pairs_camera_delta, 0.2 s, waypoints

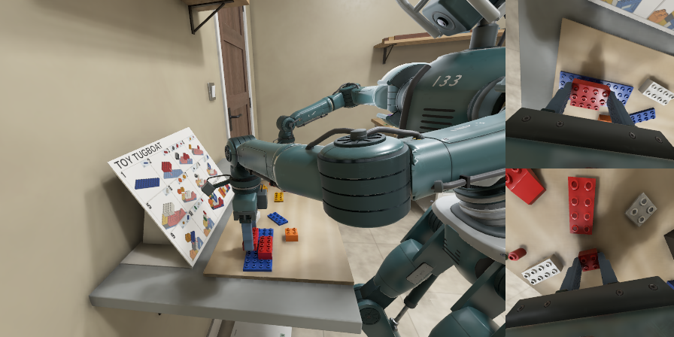R 146 19 1066, 7 94 33, -86 -11 50, 31. L -5 160 597, 8 95 32, 10 -32 94, 63. Base. Camera 401, -7 -94 -32

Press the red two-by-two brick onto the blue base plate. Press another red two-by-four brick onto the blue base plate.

R: position x=+0 y=+0 z=+0 rotation rx=+0.0 ry=-0.1 rz=+0.0 grip=-11 | L: position x=+2 y=+12 z=+4 rotation rx=+0.1 ry=+0.0 rz=+0.0 grip=-12
